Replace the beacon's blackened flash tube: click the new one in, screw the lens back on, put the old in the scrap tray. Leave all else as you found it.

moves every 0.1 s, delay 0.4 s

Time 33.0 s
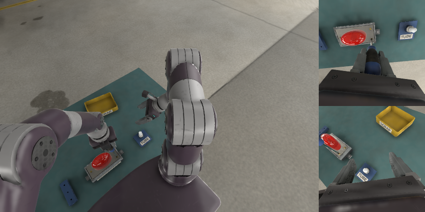C555 R471672359427568504505500600085e514568333 L444670316501600500587500549030e443559272

L499502497500443499500
L500502497500442499500
L500502498500442500500
L500502498499443499500
L500502498500442499500
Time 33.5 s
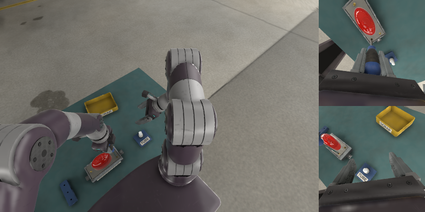C555 R471672359427568504505500600085e514568333 L443670315500600501497499600030e442558272

L501502497500442499500
L501502497500443499500
L500502498500443499500
L500502498500442499500
L501502498500442499500
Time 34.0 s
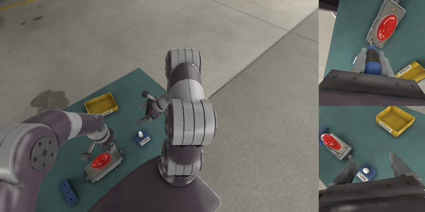C555 R471672359427568504505500600085e514568333 L444670315499600501410499543030e443558272

L501502498500442499500
L500502499500442499500
L500502499500442499500
L500502498501442499500
L500502498501443500500
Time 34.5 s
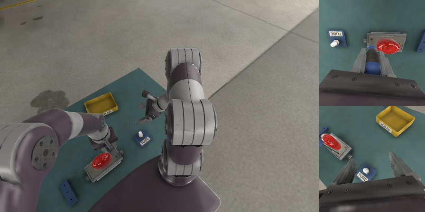C555 R471672359427568504505500600085e514568333 L444670315499600500420499440030e443558272

L500502499500447499500
L499502499500466499500
hold
hold
hold
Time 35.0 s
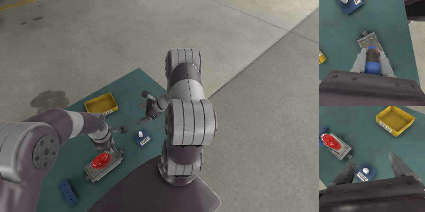C555 R471672359427568504505500600085e514568333 L444670315499600500515500401030e443558273

L499499498
L499496498499504499500
Re500500501 L499496498499524499500e499501496
L500497497500545500500
L500498497500555500500
L500499498500556500500
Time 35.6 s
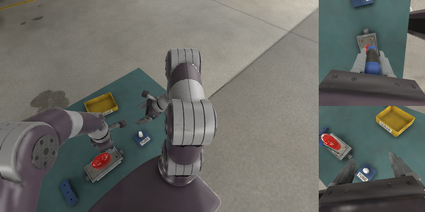C555 R471672359427568504505500600085e514568333 L444670315500600500534500406030e443558273

R500500499 L499500498500557500500
L499499498500557500500
L499499498500556501500
L499499498500557501500
L499499498500558500500
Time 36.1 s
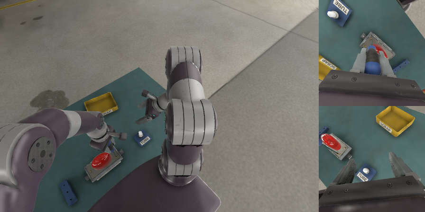C555 R471671359427568504505500600085e514567333 L444668315500600499458499409030e443557272

L499499498499557500500
L499499499500557501500
L499499500500557501500
L499499499500557500500
L499499499500557500500
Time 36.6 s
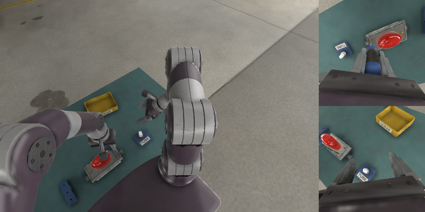C555 R471671359427568504505500600085e514567333 L444668314499600500400499496030e443557271

L499499499500557500500
L500499499500557500500
L500499499500557500500
L500499499500557500500
L500499499501557500500
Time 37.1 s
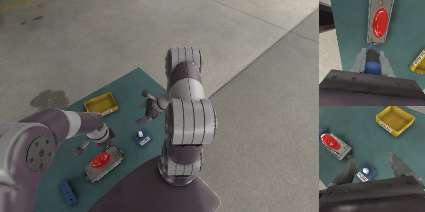C555 R471671359427568504505500600085e514567333 L443668315499600501450499587030e443556271

L500499499501557500500
L500499499500557501500
L501500499500553501500
L501502499500533500500
L500504499
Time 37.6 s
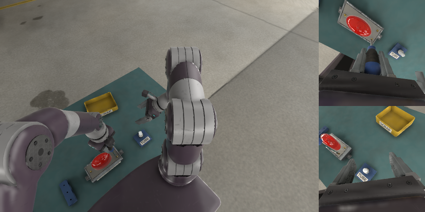C555 R471671359427568504505500600085e514567333 L443668315500600501554499584030e443556271

L499503498500502500500
hold
hold
hold
L499502498500475500500
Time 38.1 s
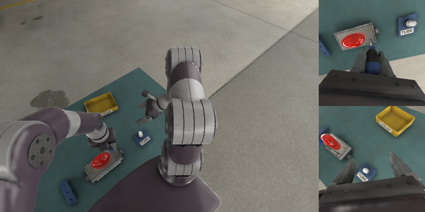C555 R471671359427568504505500600085e514567333 L444669315501600501596499527030e443557273

L499502498500451500500
L499502498500443500500
L498502498500442500500
L498502498500442500500
L499502497500442500500
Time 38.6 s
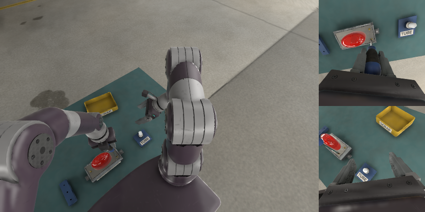C555 R471671359427568504505500600085e514567333 L444669315501600501591499540030e442557273

L499502497500442500500
L499502497500442500500
L499502497499441500500
L499502497499442500500
L500502497500442500500
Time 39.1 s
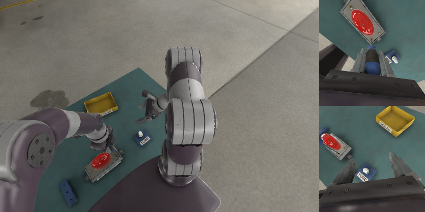C555 R471671359427568504505500600085e514567333 L443669315500600501507499600030e442557272

L500502497500442500500
L500502497500442500500
L500502497500442499500
L500502498500442499500
L501502498499441499500
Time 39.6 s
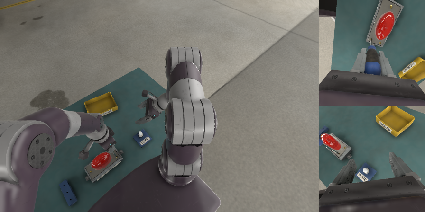C555 R471671359427568504505500600085e514567333 L443669315499600501415499553030e443557272

L501502498499441499500
L501502498500442499500
L500502498500442499500
L500502498500442499500
L500502498500442499500
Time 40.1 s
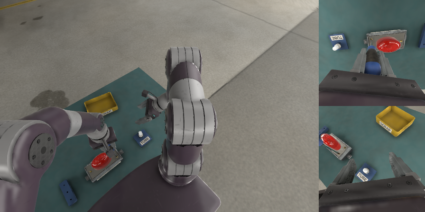C555 R471671359427568504505500600085e514567333 L444669315499600500414499449030e443557273

L500501499500445500500
L500498498500466500500
L500496498500492500500
L499496497500521500500
L499497497500545500500
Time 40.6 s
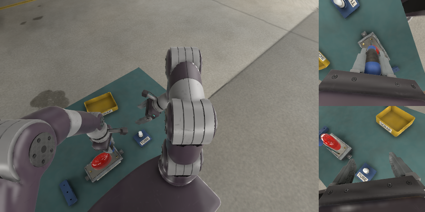C555 R471671359427568504505500600085e514567333 L444669315501600500506500400030e443557273

L500498498500555500500
L500499498499557500500
L499500498499557500500
L499499498500557500500
L499499498500557500500
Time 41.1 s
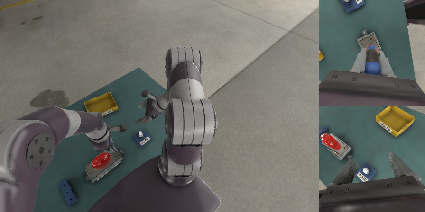C555 R471671359427568504505500600085e514567333 L444668314500600500500500400030e443556272

L499499498500557501500
L499499498500557501500
L499499499500557500500
L499499499500557500500
L498499499500557500500
